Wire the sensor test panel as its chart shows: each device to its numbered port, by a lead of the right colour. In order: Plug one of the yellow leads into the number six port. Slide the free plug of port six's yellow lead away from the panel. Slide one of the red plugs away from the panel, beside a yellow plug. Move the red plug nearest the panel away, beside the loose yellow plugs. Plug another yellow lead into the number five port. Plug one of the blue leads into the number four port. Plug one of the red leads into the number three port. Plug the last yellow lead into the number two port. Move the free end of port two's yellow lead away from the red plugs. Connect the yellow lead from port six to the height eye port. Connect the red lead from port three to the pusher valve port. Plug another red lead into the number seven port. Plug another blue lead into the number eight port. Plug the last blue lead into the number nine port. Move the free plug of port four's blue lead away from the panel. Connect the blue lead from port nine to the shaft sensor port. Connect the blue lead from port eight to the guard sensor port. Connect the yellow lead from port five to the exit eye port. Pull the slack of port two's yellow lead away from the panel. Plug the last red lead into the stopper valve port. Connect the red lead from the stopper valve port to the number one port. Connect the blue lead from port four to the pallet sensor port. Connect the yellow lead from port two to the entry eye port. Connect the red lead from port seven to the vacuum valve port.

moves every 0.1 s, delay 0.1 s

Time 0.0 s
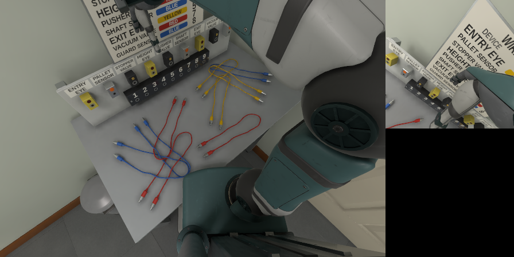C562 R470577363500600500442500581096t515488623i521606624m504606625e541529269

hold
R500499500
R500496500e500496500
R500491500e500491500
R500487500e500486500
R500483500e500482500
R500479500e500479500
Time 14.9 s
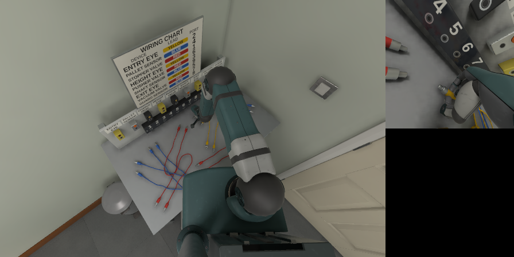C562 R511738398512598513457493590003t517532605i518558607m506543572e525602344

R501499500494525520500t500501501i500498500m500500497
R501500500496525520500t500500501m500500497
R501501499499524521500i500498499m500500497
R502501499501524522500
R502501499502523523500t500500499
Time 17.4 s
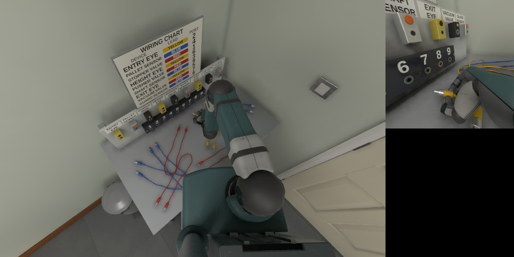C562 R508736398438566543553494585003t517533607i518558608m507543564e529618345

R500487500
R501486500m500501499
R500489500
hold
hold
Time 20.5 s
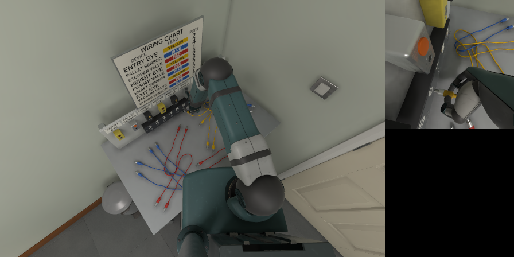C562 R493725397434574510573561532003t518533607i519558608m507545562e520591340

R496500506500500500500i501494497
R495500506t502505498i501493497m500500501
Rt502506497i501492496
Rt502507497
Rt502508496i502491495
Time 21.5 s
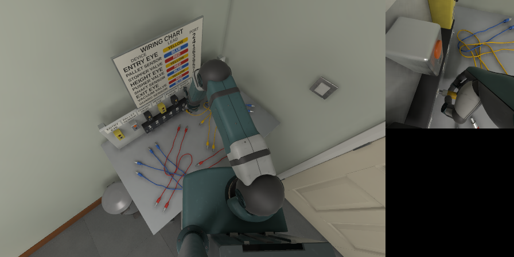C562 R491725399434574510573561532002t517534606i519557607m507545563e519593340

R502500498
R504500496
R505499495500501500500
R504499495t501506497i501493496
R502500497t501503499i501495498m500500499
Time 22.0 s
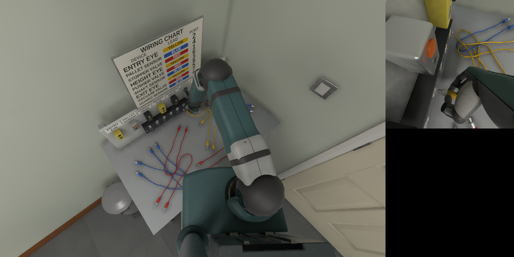C562 R492725398434574510573561532002t518534606i519557608m507545563e520592340

R501500498i501496498
hold
Ri501495497
hold
hold
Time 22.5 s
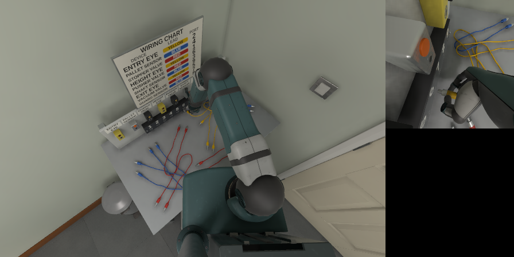C562 R493725397434574511573561531003t518534606i519558608m507545562e520591340

hold
hold
hold
hold
hold
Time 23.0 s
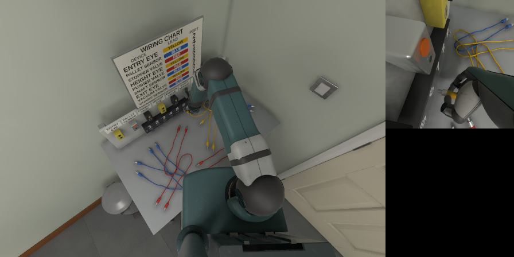C562 R493725397434574510573561531003t518533606i519558608m507545562e520591340

hold
R498501503505497501500
R496502505509495501500
R495502506508496501500
R495501507
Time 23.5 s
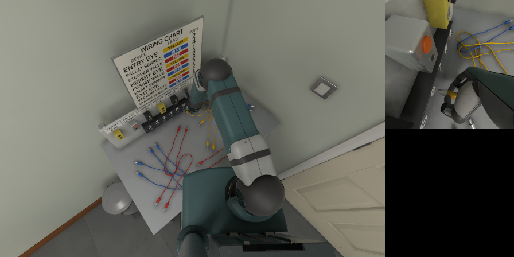C562 R492725398433573513571559538003t518533606i519558608m507545562e520592340

R495500507
R495499507
R496500505t502504498i501493497m500500501
R498500502500500500500t501506497i501492496
Rt501507497i501491496
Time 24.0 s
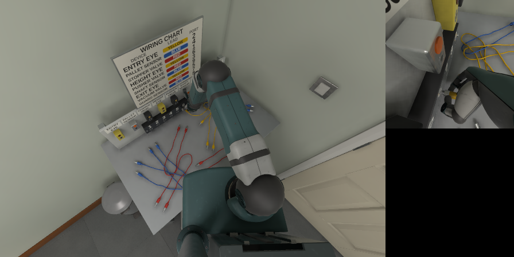C562 R490725401432572514570558541003t517534606i519558608m507545562e519594340

Rt502508496i502491495
Rt502509496i502490494
hold
hold
Ri502490495
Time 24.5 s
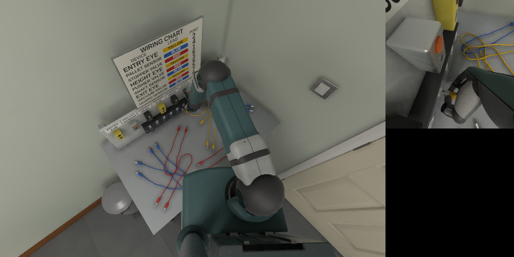C562 R490725401432572514570558541003t517534606i518558607m507545563e519594340

R499499503
hold
hold
hold
R500499500
R502500497
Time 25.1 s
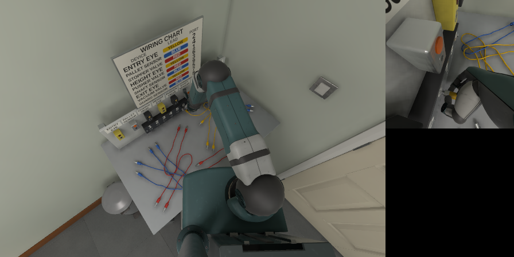C562 R490725401432572514570558541003t517534606i519558608m507545563e519594341

R504500495500501500500
R506501493t501507496i501492495
Rt501508496i502491495
Rt500505498i501494497m500500499
R500500500t501503499i501495498
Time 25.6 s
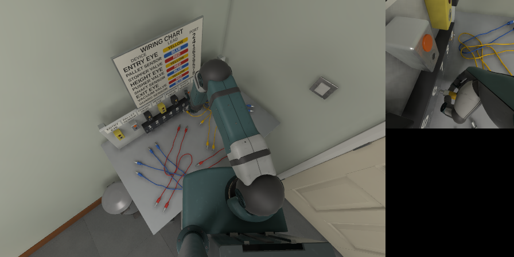C562 R492725399432572515570558541003t518533606i519557608m507545563e519593340

hold
hold
hold
hold
R499501502503499500500
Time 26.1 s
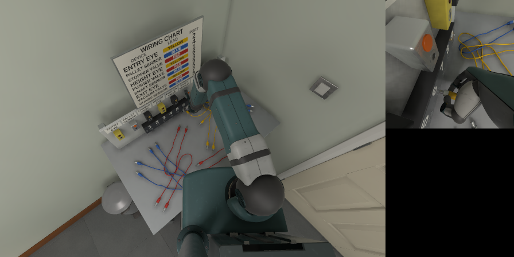C562 R492725399432572515570558541003t519533607i519558608m507545562e520592340

R498501503505498501500
R497501504504499501500
R496500505
R495500506t500504498i501494497
R495500507t500505497i501493496m500500501
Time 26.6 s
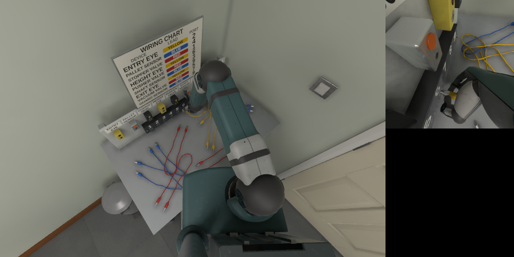C562 R490726400431570517569557545003t518533607i519558608m507545562e519594341

Rt501506497
Rt502507497i502492495
Rt503508497i502491495
Rt503509496i502490494
hold
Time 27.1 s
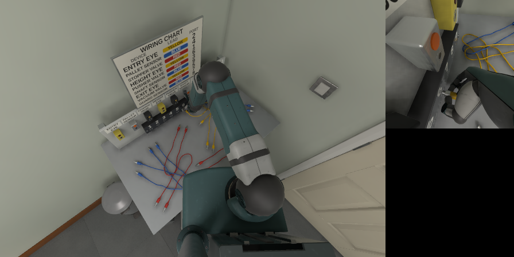C562 R490726401431570517569557544003t516534606i519558607m507545563e519595341

hold
R500499500i502490495
R503499497
R505500495
R506500493t501506497i501493496
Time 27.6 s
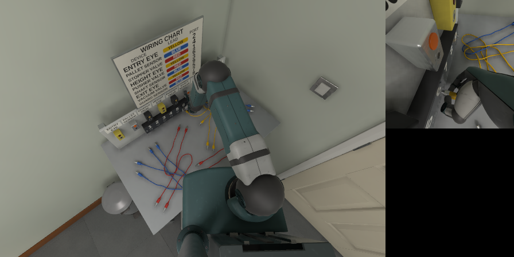C562 R490726400431570517569557545003t518533606i519557608m507545563e519594340

R505500494499501500500t501507497i501492496
Rt501506497i501493496
Rt501503499i501495498m500500499
hold
hold
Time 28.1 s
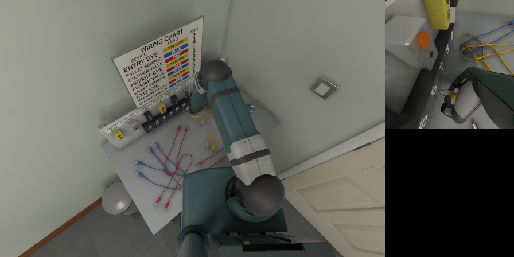C562 R492726399431570517569557544003t518533607i518558608m507545563e520593340

Ri501495497
R500500500500499499500
R499497502498497498500
R497494504495494496500
R496495506
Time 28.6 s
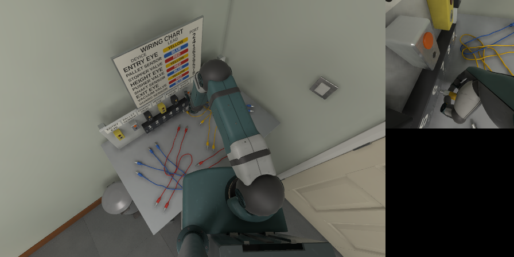C562 R491725399432572514569557545003t518533607i518558608m507545562e520593340

R496498506498498499500
R495499507t501504498
R495500507t501505497i501494497m500500501
Rt501506497i501493496
Rt501507497i501492496
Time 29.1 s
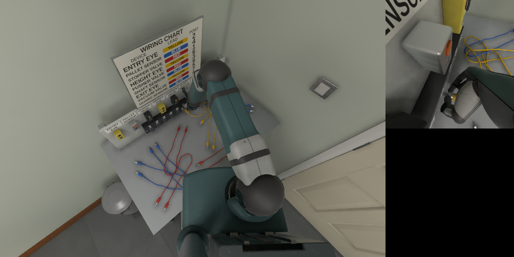C562 R490724401433574509569557545003t518533606i518558608m507545562e519593340

Rt502508497i502491495
Rt501509496i502490494
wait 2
R500500499
R502500496
R505501493501499500500t502507497i502491495
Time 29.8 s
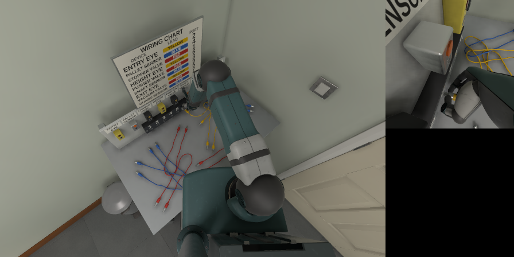C562 R489724401433574510569557545003t518534606i518558608m507545563e519593340

R508502491503497499500t501504499i501494497m500500499
R509504490507492498500t501503499i501495497
R509506490512487497500
R508507489515484495500t500504498i501494497
R508508489516482494500t500505497i501493496
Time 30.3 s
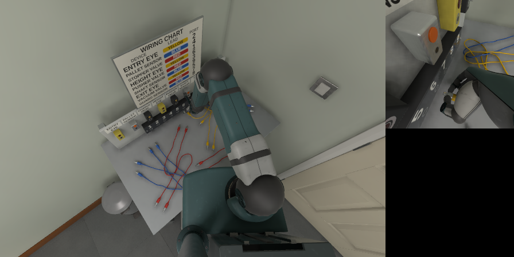C562 R493726397434575510564549559003t519533607i518558608m507545562e521593341

R507509490517482492500t500507497i502492496
R505510492517483492500t500508496i502491495m500500501
R504511494517483491500
R503511495518484490500t500509496i501490494
R503512495516487491500
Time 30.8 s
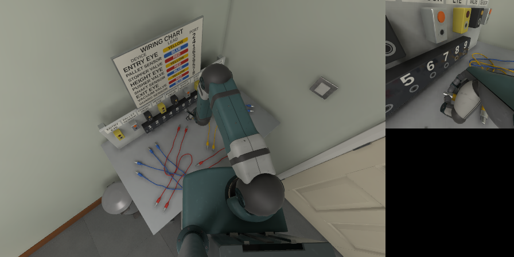C562 R497731393441580512547522585003t518533607i519557608m507545563e521599342

R502512496512490493500
R501511498508494495500
R500508499504497498500t500506497i501493496
R500505499t500503498i501495497m500500499
Rt500504498
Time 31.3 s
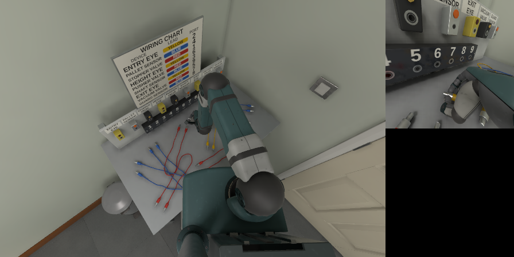C562 R498737391449584520531496595003t518533607i518557608m507545563e521608344

R500502500500500500500t500505498i501494497
Rt500506498i502493496
Rt500505498i501494497
Rt500502499i500498499
Rt500499500i499501500
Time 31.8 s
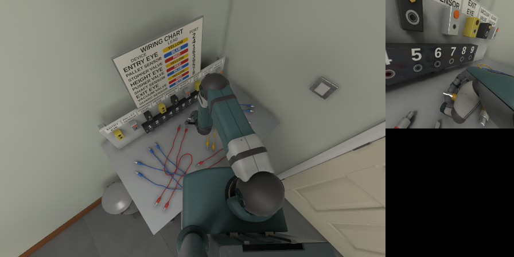C562 R498737391450584521530494595003t519533606i519557607m507545562e521609344

Rt500496501i500503500
Rt499494502i499505500
Rt499493500i499508500m500499505
Rt498495499i499506500m500499508
Rm499499509
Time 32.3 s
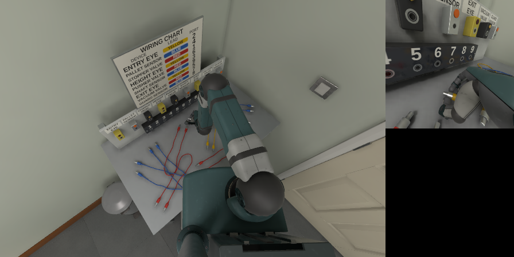C562 R498737391449584521530495595009t519529607i518562608m507545562e521609344

Rt499500500m499500508
Rt500502500m499500507
Rm500500506
R500503499m500501506
R502504498500502502500m500501506
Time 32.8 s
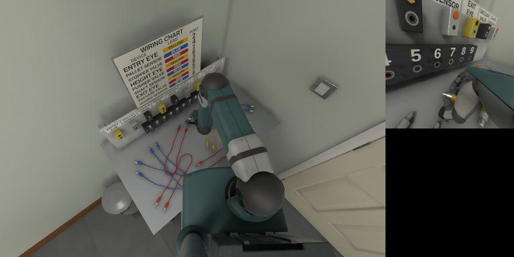C562 R498737392450584521530494595013t517527606i517567608m506543571e521608344

R506504497500504503500m500501507
R509505495501505504500
R510506494501505505500
R507507495501504504500m499501505
R502504498501502503500i500499500
